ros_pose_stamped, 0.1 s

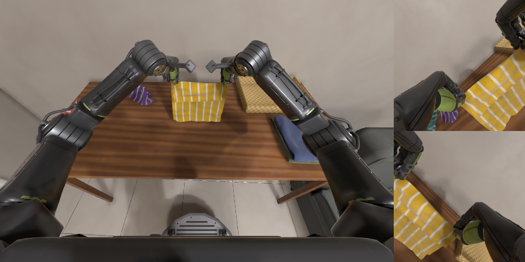R 615 -112 1021, 27 0 -96, 95 15 27, 0, tips 14 37 125, 20 49 125, 5 49 125, -12 46 121, -28 49 109. L 615 89 1023, 28 0 -96, -95 16 -27, 0, tips 15 -41 124, 22 -48 125, 5 -51 126, -13 -47 121, -27 -49 109. Base. Head 0 52. Camera 99 0 1353, 61 0 -79, 0 -100 0
right_pose: {position: {x: 0.6151, y: -0.1116, z: 1.0209}, orientation: {x: 0.644, y: 0.752, z: 0.088, w: 0.105}}
right_gripper: {position: 0.0000}
right_thumb: {thumb_x: 0.0142, thumb_y: 0.0369, thumb_z: 0.1247}
right_index: {index_x: 0.0204, index_y: 0.0487, index_z: 0.1249}
right_middle: {middle_x: 0.0045, middle_y: 0.0485, middle_z: 0.1249}
right_ring: {ring_x: -0.0120, ring_y: 0.0464, ring_z: 0.1212}
right_little: {little_x: -0.0280, little_y: 0.0486, little_z: 0.1088}
left_pose: {position: {x: 0.6154, y: 0.0888, z: 1.0231}, orientation: {x: -0.641, y: 0.755, z: -0.090, w: 0.107}}
left_gripper: {position: 0.0000}
left_thumb: {thumb_x: 0.0146, thumb_y: -0.0410, thumb_z: 0.1243}
left_index: {index_x: 0.0218, index_y: -0.0475, index_z: 0.1248}
left_middle: {middle_x: 0.0045, middle_y: -0.0508, middle_z: 0.1264}
left_ring: {ring_x: -0.0129, ring_y: -0.0470, ring_z: 0.1212}
left_little: {little_x: -0.0271, little_y: -0.0486, little_z: 0.1092}
base: {forward: 0.0000, left: 0.0000, turn_left: 0.000}
head: {pan: 0.000, tilt: 0.906}

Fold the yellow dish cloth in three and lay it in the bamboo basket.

right_pose: {position: {x: 0.6294, y: -0.1108, z: 1.0491}, orientation: {x: 0.642, y: 0.749, z: 0.108, w: 0.128}}
right_thumb: {thumb_x: 0.0168, thumb_y: 0.0570, thumb_z: 0.1170}
right_index: {index_x: 0.0197, index_y: 0.0388, index_z: 0.1208}
right_middle: {middle_x: 0.0048, middle_y: 0.0453, middle_z: 0.1233}
right_ring: {ring_x: -0.0121, ring_y: 0.0464, ring_z: 0.1212}
right_little: {little_x: -0.0278, little_y: 0.0485, little_z: 0.1087}
left_pose: {position: {x: 0.6300, y: 0.0889, z: 1.0517}, orientation: {x: -0.638, y: 0.751, z: -0.108, w: 0.128}}
left_thumb: {thumb_x: 0.0168, thumb_y: -0.0584, thumb_z: 0.1173}
left_index: {index_x: 0.0199, index_y: -0.0378, index_z: 0.1211}
left_middle: {middle_x: 0.0047, middle_y: -0.0441, middle_z: 0.1229}
left_ring: {ring_x: -0.0128, ring_y: -0.0472, ring_z: 0.1215}
left_little: {little_x: -0.0275, little_y: -0.0493, little_z: 0.1092}
head: {pan: 0.002, tilt: 0.905}
